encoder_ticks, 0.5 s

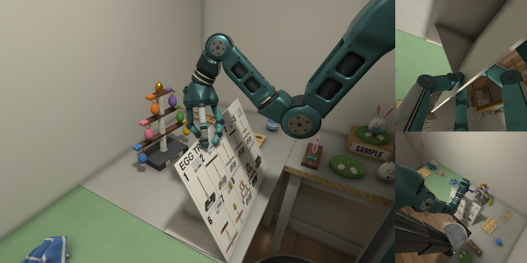R joints -16 14 116 15 -107 -160, 385 172 249, -38 26 -89, -92 -22 32, 22, tips 0 -3 149, 26 15 154, -21 12 155. Torso joints 780. Base. Camera 52 612 617, 54 -66 -53, -77 -64 1
1863,2212,3371,2215,836,232,22,0,-3,149,26,15,154,-21,12,155,780,0,0,2048

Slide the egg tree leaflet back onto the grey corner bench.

1936,2209,3377,2248,817,174,19,0,6,144,20,12,153,-21,12,154,780,0,0,2048
